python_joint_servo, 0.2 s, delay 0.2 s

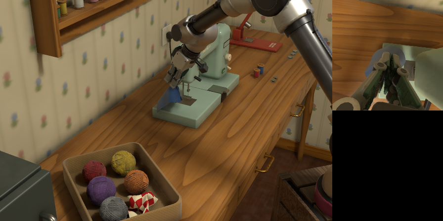R joints 64 39 88 11 24 -19, 534 -770 935, 29 -40 -87, -82 -57 0, 3. Camera 995 694 1678, -25 -83 -49, -96 29 0
arm.servo_j([1.123, 0.678, 1.532, 0.198, 0.422, -0.323])
arm.gripper.move(0.003)

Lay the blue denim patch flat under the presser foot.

arm.servo_j([1.143, 0.693, 1.589, 0.255, 0.346, -0.397])
arm.gripper.move(0.000)
